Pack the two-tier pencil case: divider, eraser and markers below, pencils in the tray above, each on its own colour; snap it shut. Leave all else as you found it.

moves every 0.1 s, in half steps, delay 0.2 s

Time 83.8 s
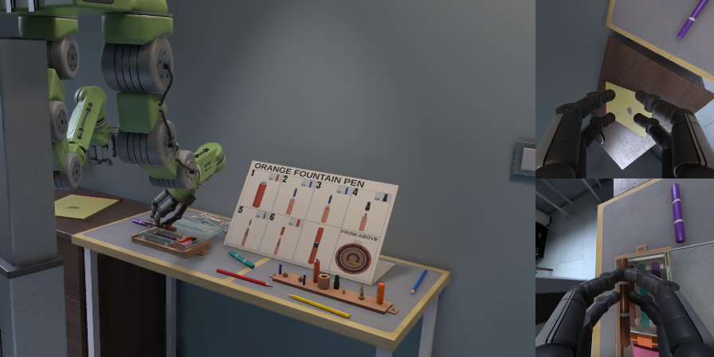C513 R427627646437578499549541577000t518493646i518506646m482512647r482486647e451570571 L373592701502583556485556418025t518521647i518480647m482479647r482521647e371582600

hold
hold
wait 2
R501498494 L501498496
L503496494
R501500496
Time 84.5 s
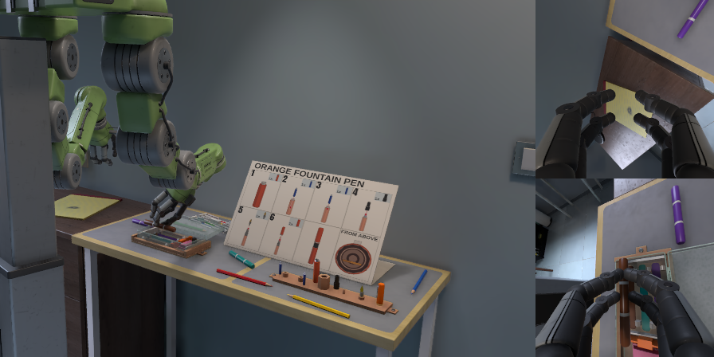C513 R427627646437578500550541577000t518493646i518506646m482512647r482486647e451571571 L373592701502583556485556418025t518521647i518480647m482479647r482521647e371582600

hold
hold
hold
R499516496
R497532493
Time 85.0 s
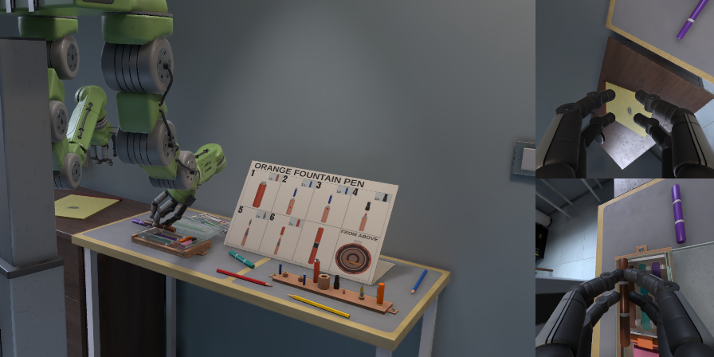C513 R427628646437578500550541577000t518493646i518506646m482512647r482486647e451571571 L374592700502583556485556418025t518521647i518480647m482479647r482521647e371582600

R497536495500500498500
R498530498
R500518498
R501506496500500500500
hold
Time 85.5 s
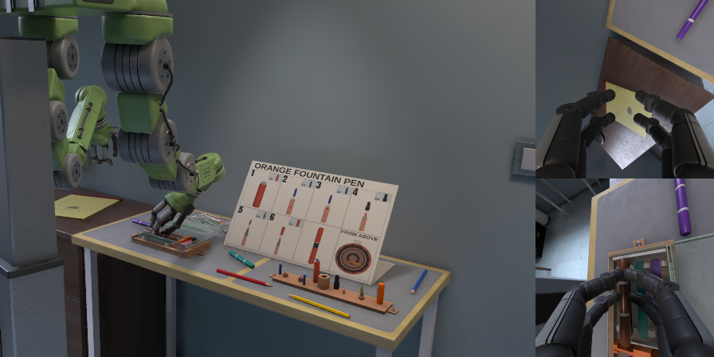C513 R427636645437578499550541577000t518493646i518506646m482512647r482486647e451572571 L374592700502583556485556418025t518521647i518480647m482479647r482521647e371582600

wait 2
Rt500499500i500500499m500495498r500505498
Rt500495500i500506500m500501499r500501499
Rt500492500i500510500m500504499r500498499
Rt500493501i500510501m500504500
Rm500503500r500498500
hold
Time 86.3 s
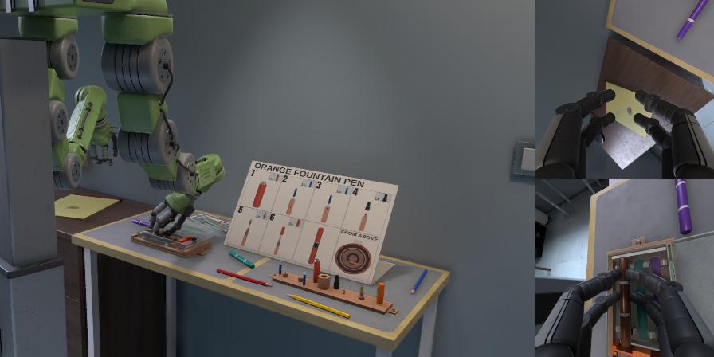C513 R427636645437578499550541577010t518486646i518512646m482515647r482485646e451572571 L374592700502583556485556418025t518521647i518480647m482479647r482521647e371582600

Ri500501500
hold
hold
R502476502
R499458508504500499500
R481460527513502494500
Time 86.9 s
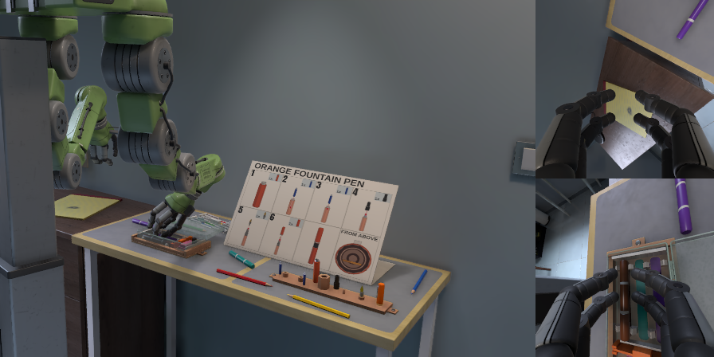C513 R427634645437578499550541577017t518484647i518516647m482517647r482483646e451572571 L374592700502583556485556418025t518521647i518480647m482479647r482521647e371582600

R458478544520504489500
R448492554523504485500
R449502552521504485500
R461502540516502488500
R473500526511502492500
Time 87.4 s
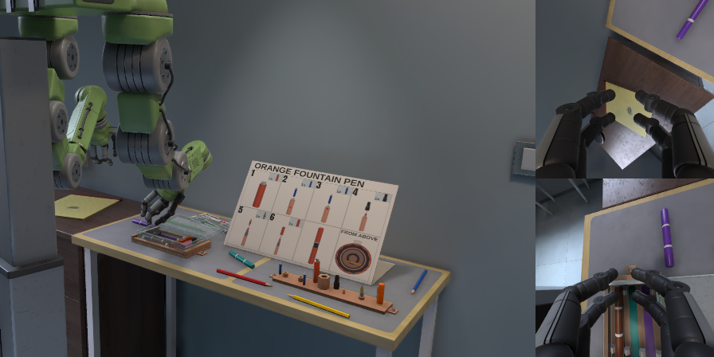C513 R417629657445583513555523580017t518484647i518517647m482517647r482483646e445572572 L374592700502583556485556418025t518521647i518480647m482479647r482521647e371582600

R480496521509502493500
R480496521509502493500
R470498534514502490500
R460500546518500489500
R462498544516500490500
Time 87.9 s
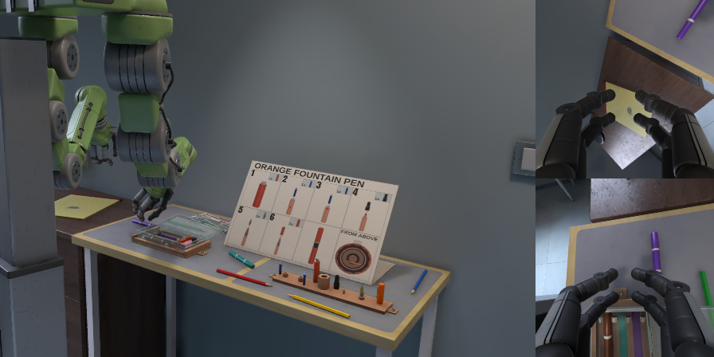C513 R410629666452585522557511581017t518484647i518517647m482517647r482483646e441571574 L374592700502583556485556418025t518521647i518480647m482479647r482521647e371582600

R474500532513500492500
R488500514
hold
R501496496
hold
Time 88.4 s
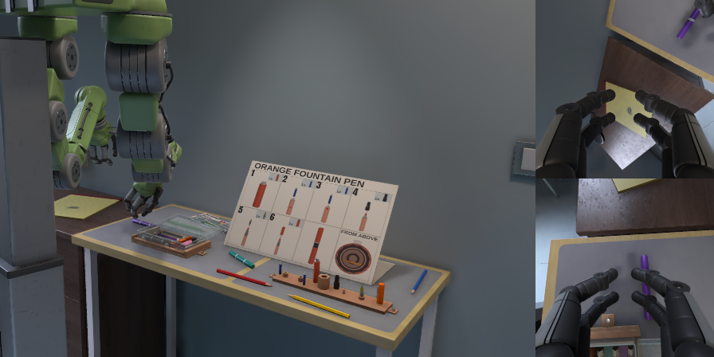C513 R404630673457585530557500582017t518484647i518517647m482517647r482483646e437569578 L374592700502583556485556418025t518521647i518480647m482479647r482521647e371582600

hold
hold
B504502500
B513508500
B523515500
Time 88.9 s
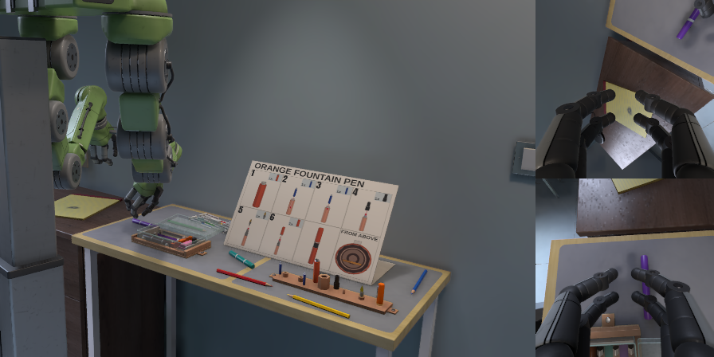C513 R405629674457585530557500582017t518484647i518517647m482517647r482483646e438569578 L374592701502583556485556418025t518521647i518480647m482479647r482521647e371582600

L503504507 B527517500
R502506511 B521512500
hold
hold
hold
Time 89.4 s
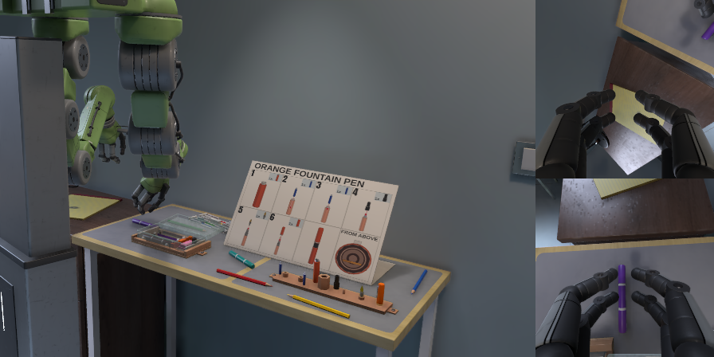C513 R408631688456585529557501582017t518484647i518517647m482517647r482483646e440569590 L377594716501583555485555418025t518521647i518480647m482479647r482521647e374582612

hold
hold
hold
hold
hold
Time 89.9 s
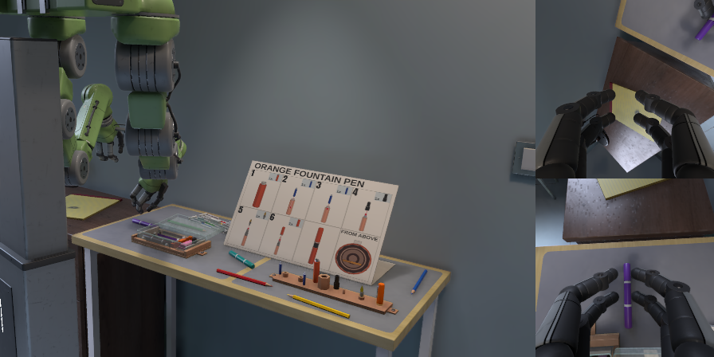C513 R407629684457585530557500582017t518484647i518517647m482517647r482483646e440569589 L376591711502582557485556419025t518521647i518480647m482479647r482521647e373582611

hold
hold
R498510488t500496500i500504500m500504500r500496500
R498528488502500500500t500494500i500505500m500505500r500495500
R497536491
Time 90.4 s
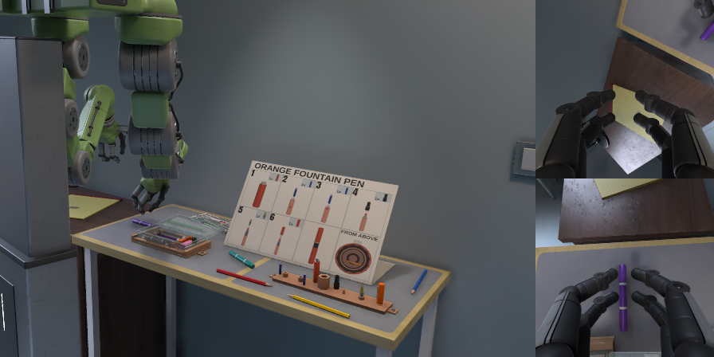C513 R407630685457585530557500582019t518483647i518517646m482518647r482483647e440570589 L376592711502583556485556419025t518521647i518480647m482479647r482521647e374582611

R499538496 L501502504
R500532498
R501524496i500501500r500499500
R501512494
L499496494
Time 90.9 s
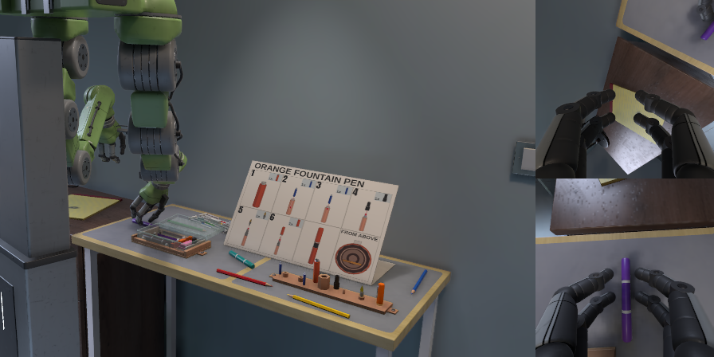C513 R407640684456585530557500582028t518478647i518522647m482522647r482478647e440571589 L377592713502583556485556418025t518521647i518480647m482479647r482521647e373582612

hold
hold
hold
hold
R498498500
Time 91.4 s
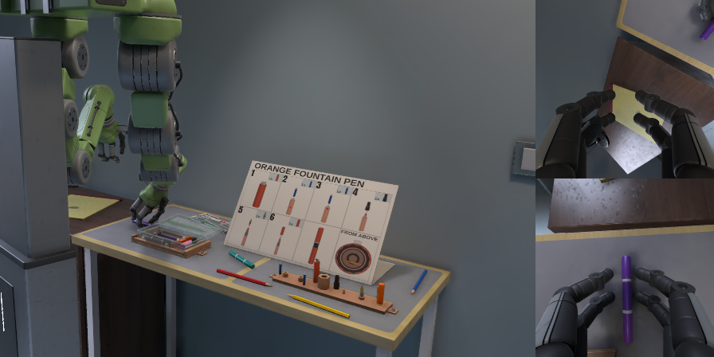C513 R407640683457585531557500582028t518478647i518522647m482522647r482478647e440571589 L377592712502583556485556418025t518521647i518480647m482479647r482521647e373582612

hold
hold
R500498498
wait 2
Rt500506500i500495500m500495500r500505500
hold
Rt500506500i500495500m500495500r500505500
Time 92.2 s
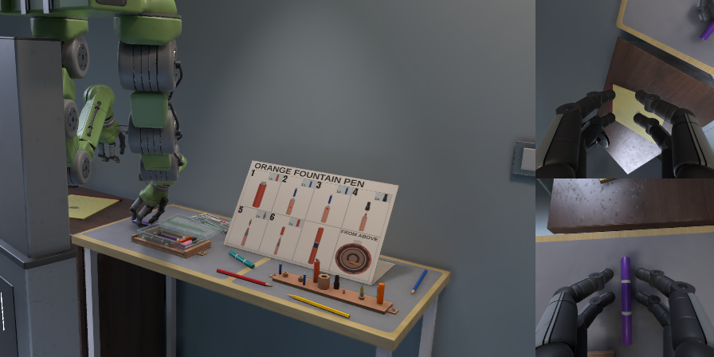C513 R407640684456585531557500582028t518478647i518522647m482522647r482478647e440571589 L377592712502583556485556418025t518521647i518480647m482479647r482521647e373582612

Rt500506500i500495500m500495500r500505500
Rt500506500i500495500m500495500r500505500
Rt500506500i500495500m500495500r500505500
Rt500506500i500495500m500494500r500505500
Rt500506500i500495500m500499500r500500499
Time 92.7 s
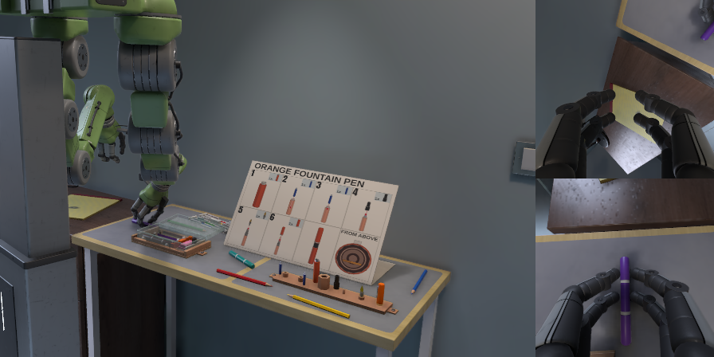C513 R407640684456585531557500582009t518489647i518514647m482514647r482486647e440571589 L377592712502583556485556418025t518521647i518480647m482479647r482521647e373582612

Ri500495500m500500499r500500499
Ri500495500
R500486498t500502499i500498499m500496499r500502499
R500466498t500505497i500494496m500491497r500508497
R501450496502500498500i500495497m500492498r500507498
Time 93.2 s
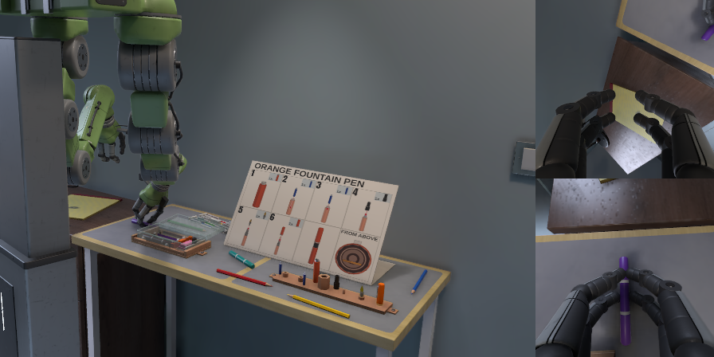C513 R407640684457585530557500582000t518495647i518508647m482514647r482485647e440571589 L376592712502583556485556418025t518521647i518480647m482479647r482521647e373582612

R501446492503502496500t500504498r500506498
R502452490503502494500t500503499m500494498
R502468488503500494500
R505478483505500495500
R513480470508500491500
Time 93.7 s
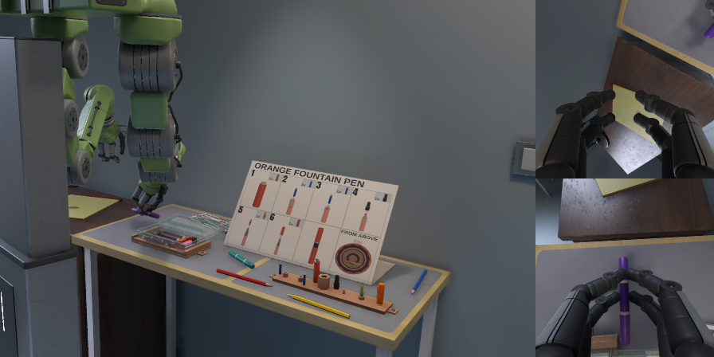C513 R407628683459585533558496581000t518496646i518508646m482512647r482486646e440572585 L377592712502583556485556418025t518521647i518480647m482479647r482521647e373582612

R525482447512500488500
R535484425514500486500
R543490412518498487500i500496498
R551496409520496487500
R557504414520496487500
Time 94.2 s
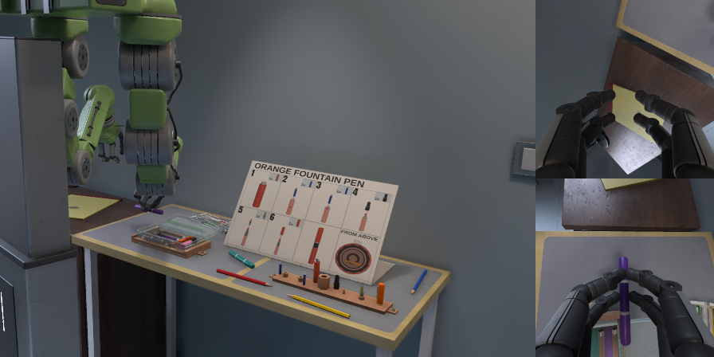C513 R414623670468585542557482580000t518496646i518508646m482512647r482486646e442579564 L377592712502583556485556418025t518521647i518480647m482479647r482521647e373582612

R559512425522494487500
R551518439520494491500t500502499
R539518458515496492500
R524512476511498496500
hold
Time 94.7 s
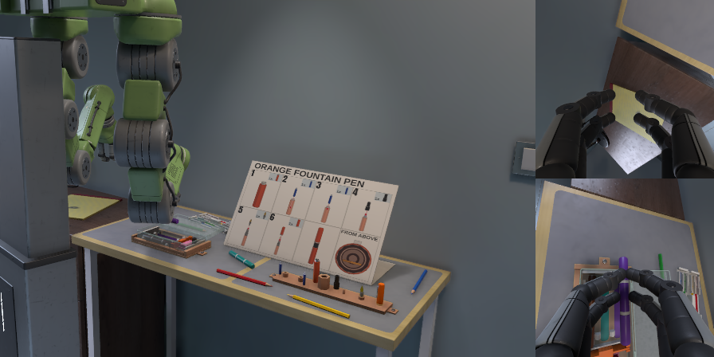C513 R428625651473579556551462577000t518496646i518508646m482512647r482486646e444584538 L377592712502583556485556418025t518521647i518480647m482479647r482521647e373582612

Ri500496499
hold
hold
R502518500
R504536503
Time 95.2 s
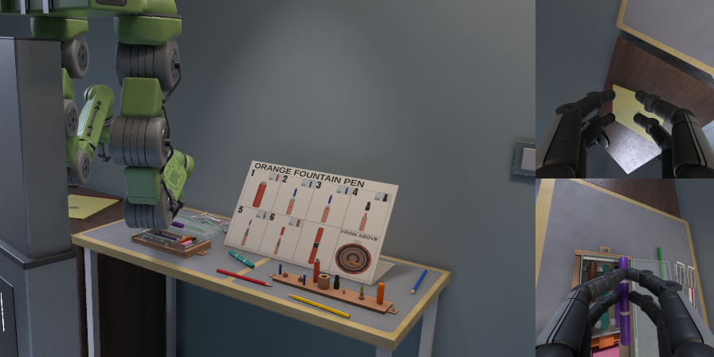C513 R430627650474577558550459576000t518496646i518508646m482512647r482486646e444585536 L377592712502583556485556418025t518521647i518480647m482479647r482521647e373582612

R502540500
R500532500
R500520498
R501506496500500500500
hold
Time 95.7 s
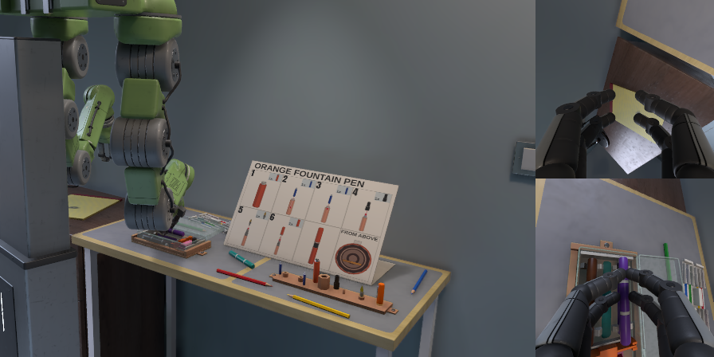C513 R431635651474577558550459577000t518496646i518508646m482512647r482486646e444586537 L377592712502583556485556418025t518521647i518480647m482479647r482521647e374582612

hold
Ri500497498
Rt500498499i500500499m500496498r500504499
Rt500492500i500505500m500501499r500500499
Rt500488500i500509501m500504500r500498500
Rm500504500r500498500
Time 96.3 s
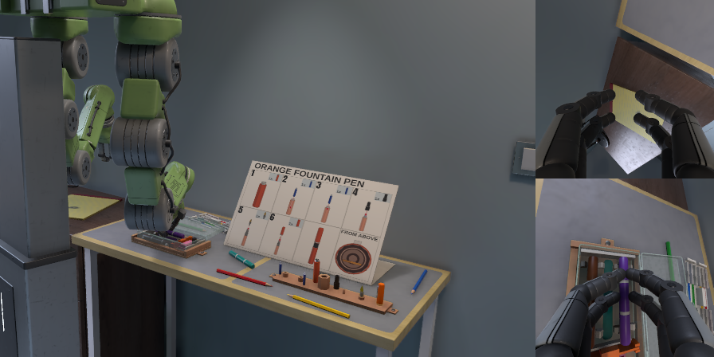C513 R431635650474577558550459577001t518492646i518510646m482513647r482485646e444586537 L377592712502583556485556418025t518521647i518480647m482479647r482521647e374582612

hold
hold
Ri500499500
Ri500499500
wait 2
R499478494
R504456487498504500500
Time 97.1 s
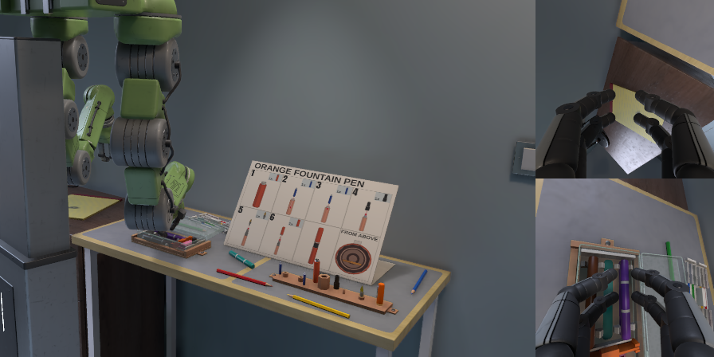C513 R431635650474577558550459577018t518483646i518517647m482517647r482484646e444586537 L377592712502583556485556418025t518521647i518480647m482479647r482521647e374582612

R527452472498510500500
R551462460496516499500
R569480451496522497500
R580496446496526497500e487498455
R582502447494526501500e484500465
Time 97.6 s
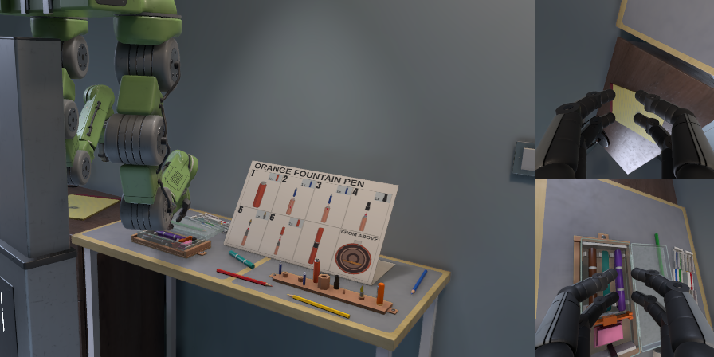C513 R441626643481579559558460572018t518483646i518517647m482517647r482484646e443584530 L377592712502583556485556418025t518521647i518480647m482479647r482521647e373582612

R577504454491522503500e485498481
R558502467491516503500e488496496
R542502479491510505500e495498507
R529502485491506505500e498500512
R527500484491504505500
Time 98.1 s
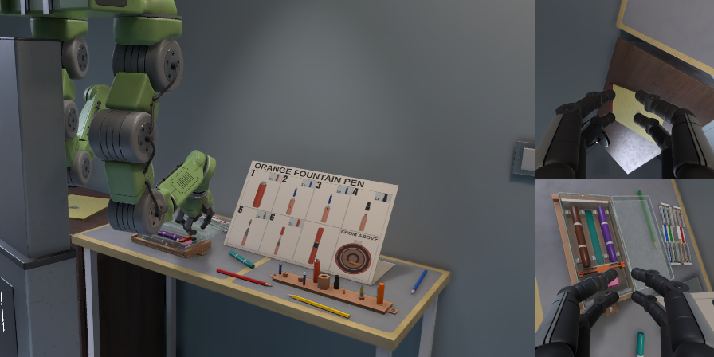C513 R459627632488583555571468563018t518483646i518517647m482517647r482484646e440583525 L377592712502583556485556418025t518521647i518480647m482479647r482521647e374582612

R542502477490506509500
R562506468490508514500
R576508458489510520500
R585510451488510522500
R587510452490508523500
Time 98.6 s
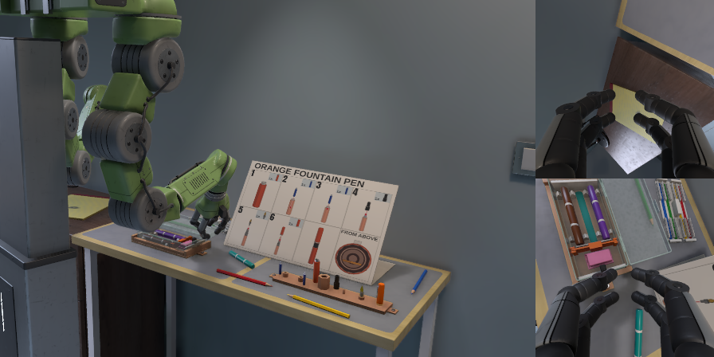C513 R472628625482585549577481561018t518483646i518517647m482517647r482484646e440583531 L376592712502583556485556418025t518521647i518480647m482479647r482521647e373582612

R580510455492508521500
R561506463493506515500
R541504474494504511500
R520502487
R505498495
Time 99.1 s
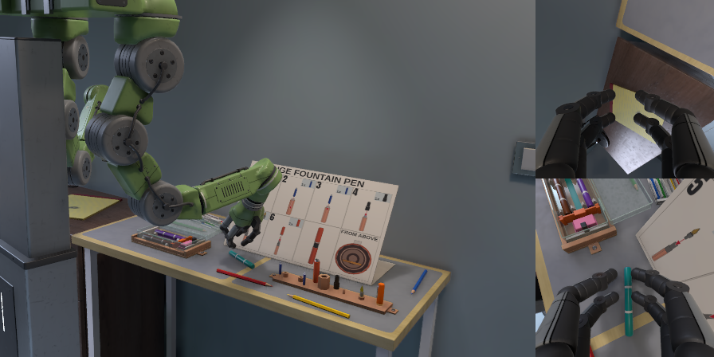C513 R490630615470584545582499557018t518483646i518516647m482517647r482484646e448582540 L377592712502583556485556418025t518521647i518480647m482479647r482521647e373582612

hold
hold
hold
hold
R500514502t500495500i500505500m500505500r500494500
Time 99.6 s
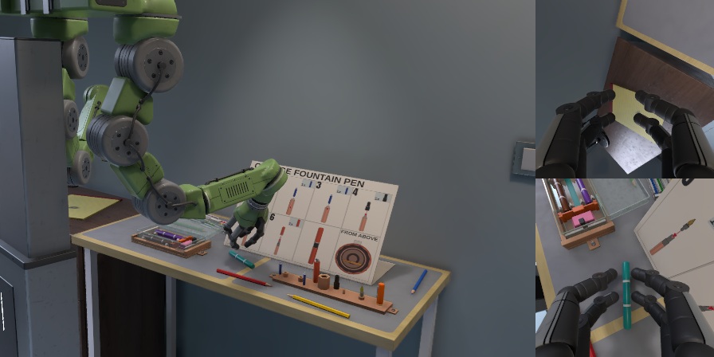C513 R491630615470585544583500556018t518483646i518517647m482517647r482484646e448582541 L377592712502583556485556418025t518521647i518480647m482479647r482521647e374582612

R501530506
R501536506498500500500
R500534502i500502500
R498530500
R498524500
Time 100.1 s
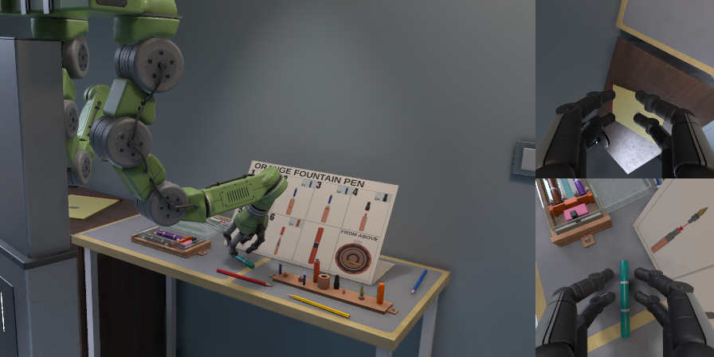C513 R491637616470585543582500557027t518478646i518521647m482522647r482478646e449583541 L377592712502583556485556418025t518521647i518480647m482479647r482521647e373582612

R498514498
hold
hold
hold
Rt500502500i500496499m500498500r500502500
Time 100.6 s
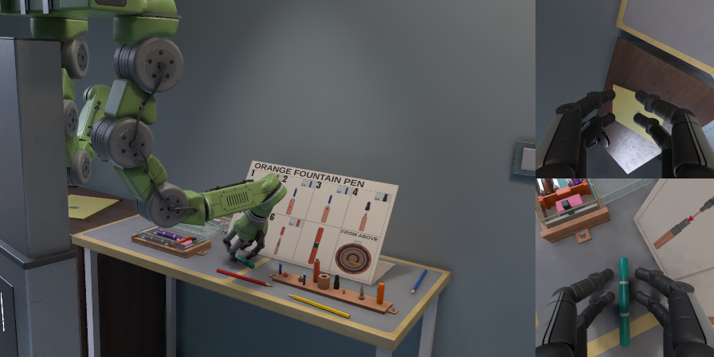C513 R491640616470585544583500557028t518478646i518522647m482521646r482478646e449584542 L376592712502583556485556418025t518521647i518480647m482479647r482521647e373582612

Rt500504500i500494499m500496500r500504500
Rt500504500i500495500
Rt500504500i500496500m500495500r500504500
Rt500504500i500496500m500495500r500504500
Rt500504500i500495500m500495500r500504500
Rt500504500i500495500m500495500r500504500
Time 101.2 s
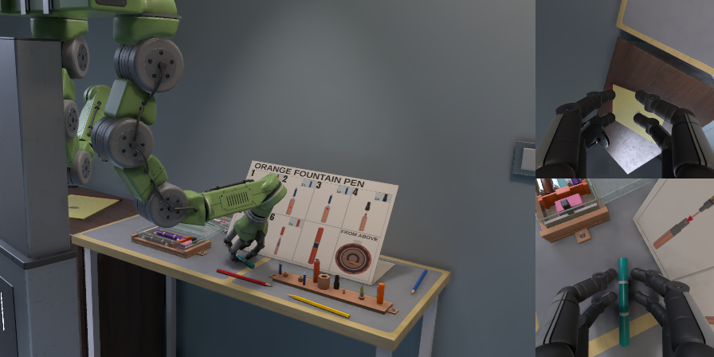C513 R492640616471585544582499557015t518484646i518515646m482519647r482482646e449584541 L377592712502583556485556418025t518521647i518480647m482479647r482521647e374582612

Rt500504500i500495500m500495500r500504500
Rt500504500i500495500m500494500r500504500
Rt500504500i500495500r500504500
Rt500504500i500495500m500494499r500504500
Rt500504500m500498499r500499500
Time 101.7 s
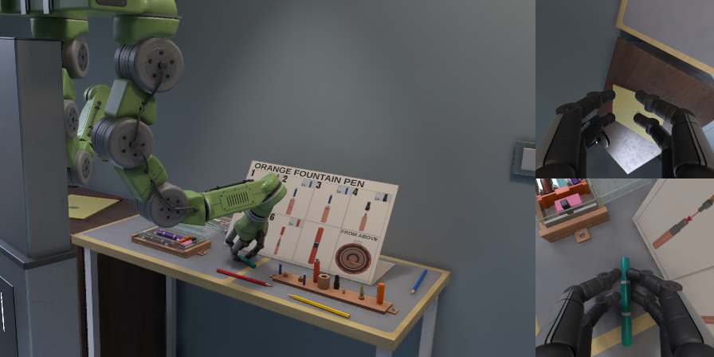C513 R492640616471585544582499557001t518490646i518508647m482516647r482487647e449584541 L377592712502583556485556418025t518521647i518480647m482479647r482521647e374582612

Rt500504500r500499500
Rt500502499i500495498m500494498r500505498
R496500497t500502498i500494497m500493498r500506498
R494480499t500503498i500493497m500492498r500507498
R491456505500498500500
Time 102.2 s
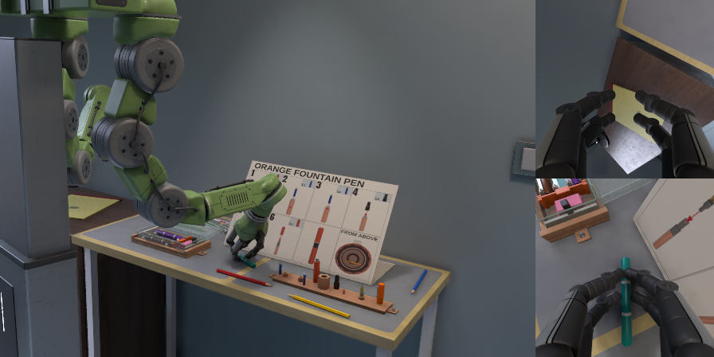C513 R491640616471585543582500557000t518492646i518505647m482515646r482488646e449584541 L377592712502583556485556418025t518521647i518480647m482479647r482521647e374582612

R477440518500492498500t500503499
R458438536499484496500
R435448550499478496500
R418462555499476496500e502496514
R405476549501476496500e494500509
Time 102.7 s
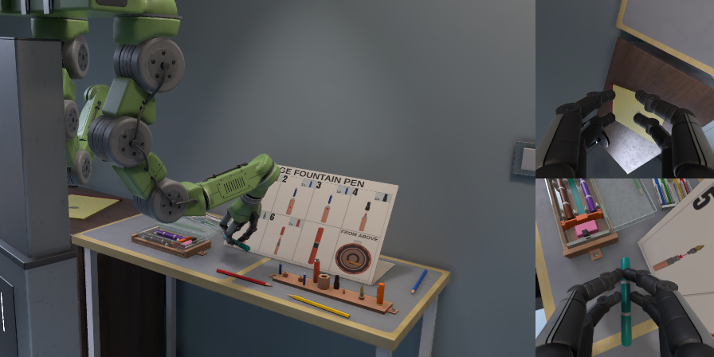C513 R482627623469586540576498565000t518492646i518505647m482515647r482488647e449581543 L377592712502583556485556418025t518521647i518480647m482479647r482521647e374582612

R400482542501476496500e491500505
R397490536502478498500e491500505
R395494535502480500500i500495498e493504507 Le500498500
R396500538501484504500
R400508540501486506500t500503499
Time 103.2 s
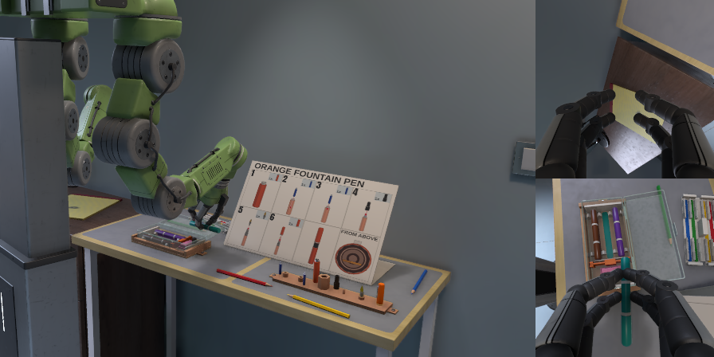C513 R455623635464588533561495579000t518492646i518505647m482515647r482488647e447581545 L377592712502583556485556418025t518521647i518480647m482479647r482521647e374582612

R404514543501490508500
R412518540501494508500i500496498
R432516533501496508500
R454512521
R478506511
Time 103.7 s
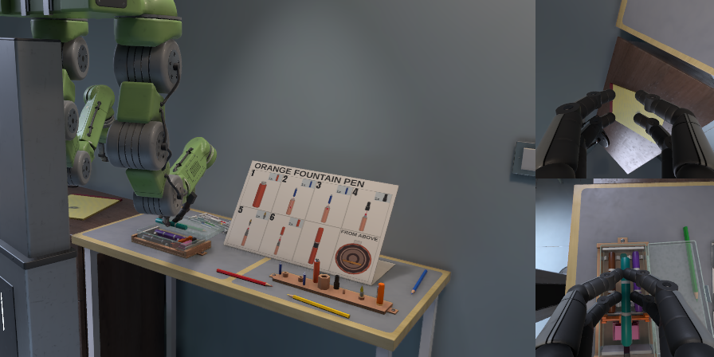C513 R431626645457586529554499584000t518492646i518505647m482515647r482488647e446581552 L377592712502583556485556418025t518521647i518480647m482479647r482521647e374582612

R494502501502500502500t500502499
hold
hold
hold
hold
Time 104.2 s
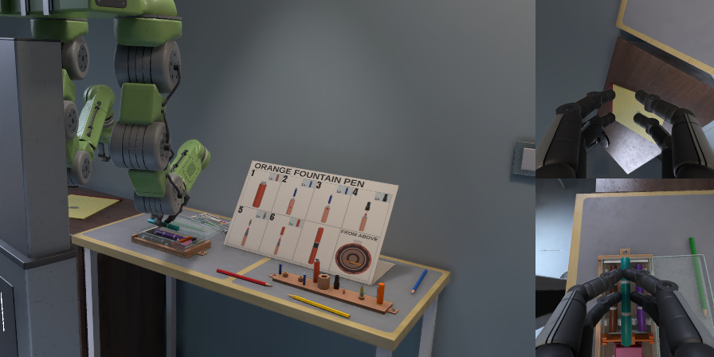C513 R428627647455585529554500584000t518492646i518505646m482515647r482488647e446581553 L377592712502583556485556418025t518521647i518480647m482479647r482521647e374582612

R500516500498498498500
R500534500497498495500
R500538500
R500532498
R500518498
R499506496
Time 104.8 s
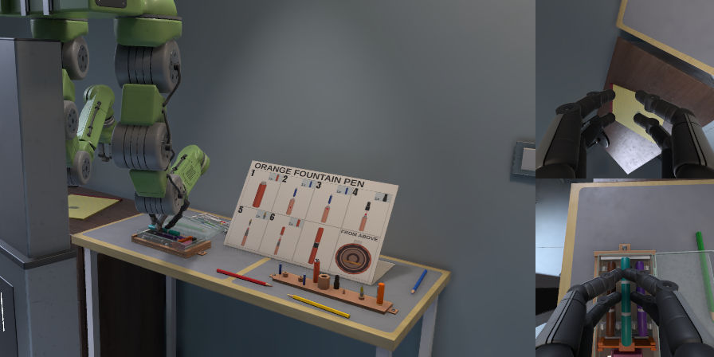C513 R428634648457586527553500585000t518492646i518505646m482515647r482488647e446582554 L377592712502583556485556418025t518521647i518480647m482479647r482521647e373582612

hold
hold
hold
Rt500499499i500500499m500495499r500504499
Rt500494500i500508500m500499500r500499500
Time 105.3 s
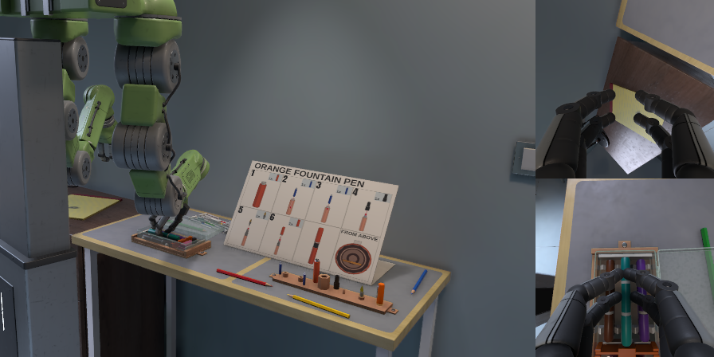C513 R428636647457586528553500584000t518492646i518505646m482515647r482488647e446583554 L377592712502583556485556418025t518521647i518480647m482479647r482521647e374582612

Rt500491500i500512500m500502500r500496500
Ri500511501r500496500
hold
hold
Ri500501500
Rt500501501i500499500
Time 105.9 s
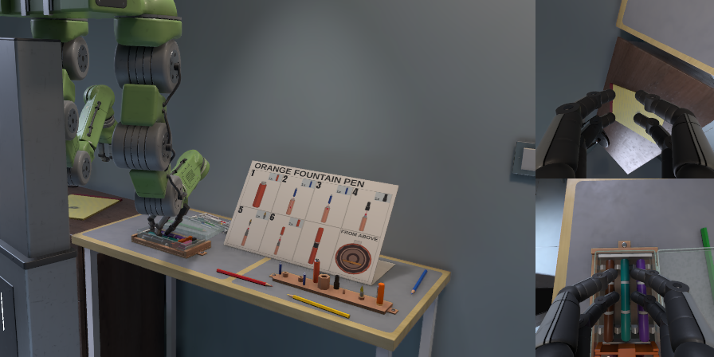C513 R428635647457586528554500584019t518483646i518517647m482516647r482484647e446583554 L377592712502583556485556418025t518521647i518480647m482479647r482521647e374582612

Ri500499500
Rt500501500
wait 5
R503478494500500498500 L520508491500504498500
R510458489501500496500 L543518487499506494500
R531456475504502488500 L568530481499510492500
R551468460507506481500 L583538477497514491500
R569486449509508473500 L593540475493518493500
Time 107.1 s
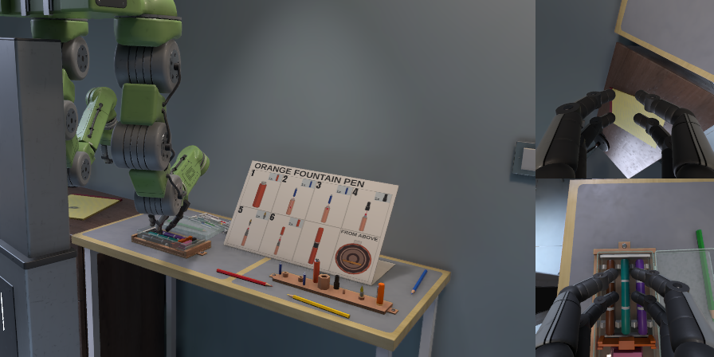C513 R430630646459587528554498584017t518484647i518516647m482516647r482484647e446582551 L383595711506583556484556419025t518521647i518480647m482479647r482521647e374583609

R578500442511508469500 L595540475491520494500
R582502443511508467500 L595538477486524498500
R584496443512508465500 L597538477482528499500
R584488447511506467500 L597536477478530500500
R586484447511506467500 L597536476477530502500
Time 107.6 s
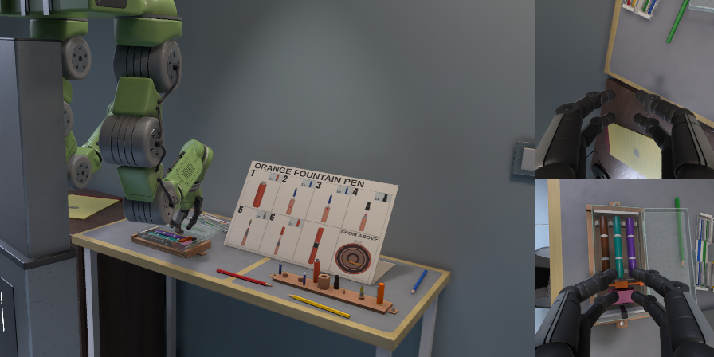C513 R451627633484591539556476579017t518484647i518516647m482516647r482484647e443582532 L409606705518587546471549418025t518521647i518480647m482479647r482521647e375583611

R586484447509504467500 L597536476475528502500
R584486445508504467500 L597536476474526500500
R582486443505504468500 L597534477474526500500
R583488441503504470500 L597534479472524499500
R578492442499504471500 L597536479470520499500
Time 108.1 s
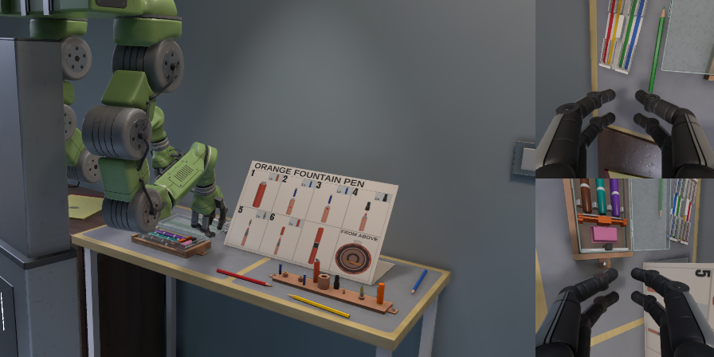C513 R474623619512587548549453573017t518484647i518516647m482517647r482484647e435581519 L435617698525595519449530419025t518521647i518480647m482479647r482521647e384580624

R570494447496504473500 L597536479470518499500
R552496456497502479500 L592534481470516499500
R535496469498502486500 L584528481470514499500
R517498483497502491500 L563520484478512500500
L542514491486508500500
